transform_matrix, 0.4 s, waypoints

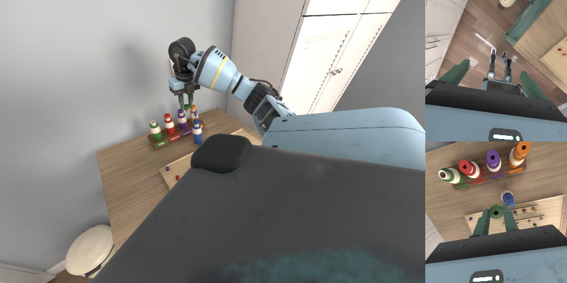R 478 -518 1110, 12 -6 -99, -41 -91 1, 29. L 341 132 1274, 0 0 -100, 0 -100 0, 110. Base. Head -60 42. Camera 92 -72 1420, 37 -64 -67, -87 -50 0
right matrix: 0.903 -0.414 0.116 0.478 -0.409 -0.910 -0.059 -0.518 0.130 0.006 -0.992 1.110; gripper: 0.029
left matrix: 1.000 0.001 0.000 0.341 0.001 -1.000 0.001 0.132 0.000 -0.001 -1.000 1.274; gripper: 0.110
base: 0.000 0.000 0.000
head: -1.049 0.732

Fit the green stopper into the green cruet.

right matrix: 0.902 -0.413 0.123 0.619 -0.409 -0.910 -0.062 -0.450 0.138 0.006 -0.990 1.101; gripper: 0.000
left matrix: 1.000 0.001 -0.001 0.341 0.001 -1.000 0.000 0.132 -0.001 0.000 -1.000 1.274
